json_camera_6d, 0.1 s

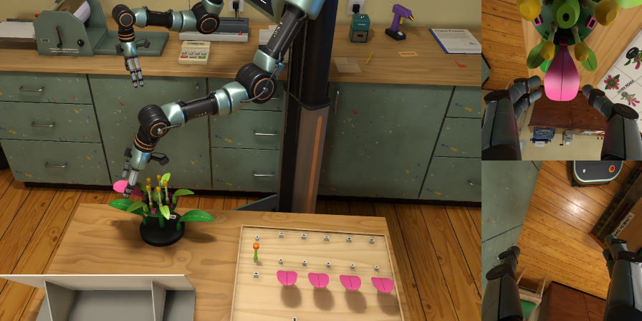R -420 -333 1810, 0 78 62, 44 56 -70, 126, tips 0 -75 146, 12 74 147, -12 74 147. L -332 69 1364, -43 74 52, 11 61 -78, 63, tips 0 41 146, 12 -40 147, -12 -39 146. Base. Camera 1111, 0 -78 -62
{"right": {"position": [-0.420, -0.333, 1.810], "rotation": [0.898, -0.274, 0.346, 0.441, 0.559, -0.702], "gripper": 0.126, "thumb": [0.000, -0.075, 0.146], "index": [0.012, 0.074, 0.147], "middle": [-0.012, 0.074, 0.147]}, "left": {"position": [-0.332, 0.069, 1.364], "rotation": [0.898, 0.277, 0.342, 0.109, 0.612, -0.784], "gripper": 0.063, "thumb": [0.000, 0.041, 0.146], "index": [0.012, -0.040, 0.147], "middle": [-0.012, -0.039, 0.146]}, "base": [0.000, 0.000, 0.000]}

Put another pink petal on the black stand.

{"right": {"position": [-0.420, -0.333, 1.810], "rotation": [0.898, -0.275, 0.345, 0.441, 0.560, -0.701], "gripper": 0.126, "thumb": [0.000, -0.075, 0.146], "index": [0.012, 0.074, 0.147], "middle": [-0.012, 0.074, 0.147]}, "left": {"position": [-0.327, 0.062, 1.359], "rotation": [0.896, 0.276, 0.347, 0.114, 0.614, -0.781], "gripper": 0.064, "thumb": [0.000, 0.041, 0.146], "index": [0.012, -0.040, 0.147], "middle": [-0.012, -0.039, 0.146]}, "base": [0.000, 0.000, 0.000]}
